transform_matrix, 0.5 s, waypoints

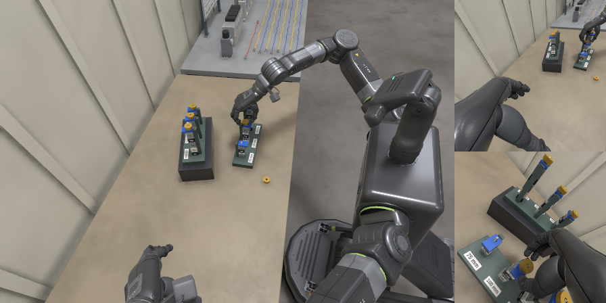R 538 -129 150, 0 0 -100, 87 50 0, 34, tips 15 22 124, 24 71 125, 6 71 125, -10 40 66, -21 39 60. L 435 484 335, -21 -37 -90, -87 50 0, 96, tips 15 12 123, 21 -106 124, 4 -106 125, -13 -107 122, -28 -104 102. Base. Camera 257 557 871, 31 -56 -77, -91 -40 -8
right matrix: -0.498 0.867 -0.001 0.538 0.867 0.498 0.001 -0.129 0.002 0.000 -1.000 0.150; gripper: 0.034; thumb: 0.015 0.022 0.124; index: 0.024 0.071 0.125; middle: 0.006 0.071 0.125; ring: -0.010 0.040 0.066; little: -0.021 0.039 0.060
left matrix: -0.451 -0.866 -0.215 0.435 -0.784 0.500 -0.368 0.484 0.426 0.003 -0.905 0.335; gripper: 0.096; thumb: 0.015 0.012 0.123; index: 0.021 -0.106 0.124; middle: 0.004 -0.106 0.125; ring: -0.013 -0.107 0.122; little: -0.028 -0.104 0.102
base: 0.000 0.000 0.000

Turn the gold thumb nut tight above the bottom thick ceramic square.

right matrix: -0.495 0.869 -0.006 0.540 0.869 0.495 0.001 -0.129 0.004 -0.005 -1.000 0.148; gripper: 0.033; index: 0.023 0.071 0.125; middle: 0.006 0.072 0.125; little: -0.021 0.039 0.059
left matrix: -0.445 -0.871 -0.209 0.436 -0.793 0.492 -0.360 0.484 0.416 0.005 -0.909 0.335
base: 0.000 0.000 0.001
